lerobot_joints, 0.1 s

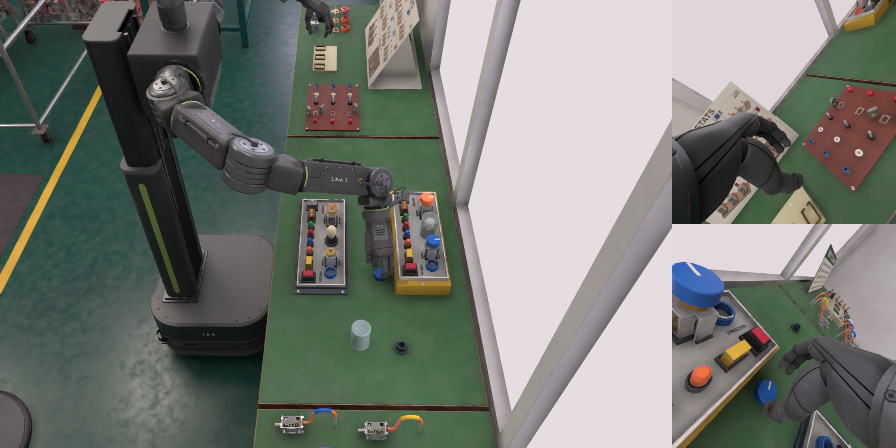R joints 98 54 -121 79 63 -79 114, 563 -462 48, 0 0 -100, 16 -99 0, 46, tips 12 10 104, 20 68 105, 5 68 105, -8 34 55, -18 33 50. L joints 127 103 -113 132 83 -69 17, 393 359 191, 0 0 -100, -97 26 0, 36, tips 13 -15 105, 20 -64 106, 6 -64 105, -9 -34 55, -18 -33 50. Torso joints 725. Base. Camera 448 -1297 1090, 0 68 -74, 100 0 1
{"right_j1.pos": 97.7, "right_j2.pos": 53.6, "right_j3.pos": -121.1, "right_j4.pos": 78.7, "right_j5.pos": 63.0, "right_j6.pos": -78.6, "right_j7.pos": 114.2, "right_grip.pos": 57, "right_thumb_x.pos": 12.2, "right_thumb_y.pos": 10.0, "right_thumb_z.pos": 104.2, "right_index_x.pos": 19.7, "right_index_y.pos": 68.0, "right_index_z.pos": 105.1, "right_middle_x.pos": 5.0, "right_middle_y.pos": 68.2, "right_middle_z.pos": 104.9, "right_ring_x.pos": -8.3, "right_ring_y.pos": 33.7, "right_ring_z.pos": 55.4, "right_little_x.pos": -18.3, "right_little_y.pos": 33.3, "right_little_z.pos": 50.1, "left_j1.pos": 127.4, "left_j2.pos": 102.6, "left_j3.pos": -113.3, "left_j4.pos": 131.5, "left_j5.pos": 82.9, "left_j6.pos": -69.4, "left_j7.pos": 16.5, "left_grip.pos": 45, "left_thumb_x.pos": 12.9, "left_thumb_y.pos": -14.8, "left_thumb_z.pos": 104.6, "left_index_x.pos": 19.7, "left_index_y.pos": -63.9, "left_index_z.pos": 105.7, "left_middle_x.pos": 5.7, "left_middle_y.pos": -63.7, "left_middle_z.pos": 104.9, "left_ring_x.pos": -8.6, "left_ring_y.pos": -34.0, "left_ring_z.pos": 55.2, "left_little_x.pos": -18.0, "left_little_y.pos": -33.0, "left_little_z.pos": 50.0, "t1.pos": 724.6, "forward.pos": 0.0, "left.pos": 0.0, "turn_left.pos": 0.0}

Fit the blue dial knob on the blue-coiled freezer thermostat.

{"right_j1.pos": 95.6, "right_j2.pos": 53.3, "right_j3.pos": -121.3, "right_j4.pos": 78.2, "right_j5.pos": 62.3, "right_j6.pos": -77.1, "right_j7.pos": 115.3, "right_grip.pos": 56, "right_thumb_x.pos": 11.6, "right_thumb_y.pos": 10.7, "right_thumb_z.pos": 104.2, "right_index_x.pos": 19.7, "right_index_y.pos": 68.2, "right_index_z.pos": 105.1, "right_middle_x.pos": 4.5, "right_middle_y.pos": 67.7, "right_middle_z.pos": 105.3, "right_ring_x.pos": -8.3, "right_ring_y.pos": 33.7, "right_ring_z.pos": 54.9, "right_little_x.pos": -18.1, "right_little_y.pos": 33.3, "right_little_z.pos": 49.8, "left_j1.pos": 127.4, "left_j2.pos": 102.6, "left_j3.pos": -113.3, "left_j4.pos": 131.5, "left_j5.pos": 82.9, "left_j6.pos": -69.4, "left_j7.pos": 16.5, "left_grip.pos": 45, "left_thumb_x.pos": 12.2, "left_thumb_y.pos": -14.2, "left_thumb_z.pos": 104.6, "left_index_x.pos": 19.7, "left_index_y.pos": -63.8, "left_index_z.pos": 105.8, "left_middle_x.pos": 5.7, "left_middle_y.pos": -63.7, "left_middle_z.pos": 105.0, "left_ring_x.pos": -8.6, "left_ring_y.pos": -34.3, "left_ring_z.pos": 55.2, "left_little_x.pos": -17.8, "left_little_y.pos": -33.1, "left_little_z.pos": 50.1, "t1.pos": 724.6, "forward.pos": 0.0, "left.pos": -0.2, "turn_left.pos": 0.0}
